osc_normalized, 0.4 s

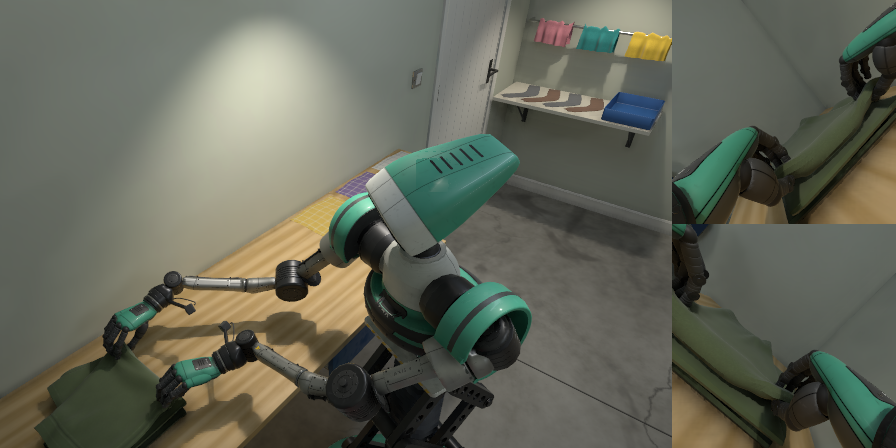R 649 -416 924, 57 16 -81, 72 38 58, 12, tips 17 33 124, 23 60 126, 4 61 125, -13 63 123, -29 62 110. L 576 -219 921, 64 -3 -77, -77 3 -64, 13, tips 15 -36 123, 21 -63 125, 4 -64 124, -13 -62 122, -27 -75 111. Base. Camera 627 621 1924, -44 -71 -56, -85 52 1

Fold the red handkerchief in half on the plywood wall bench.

[-0.021, -0.006, 0.009, 0.001, 0.001, 0.001, 0.43, 0.001, -0.005, -0.001, -0.010, 0.007, -0.003, 0.000, 0.012, -0.001, 0.002, -0.012, -0.007, 0.004, 0.012, -0.001, -0.021, -0.006, 0.016, 0.000, 0.000, 0.000, 0.43, 0.001, 0.005, 0.000, -0.003, -0.010, 0.001, 0.000, -0.007, 0.003, 0.001, -0.024, -0.001, -0.007, 0.013, -0.003, 0.000, 0.000, 0.000]
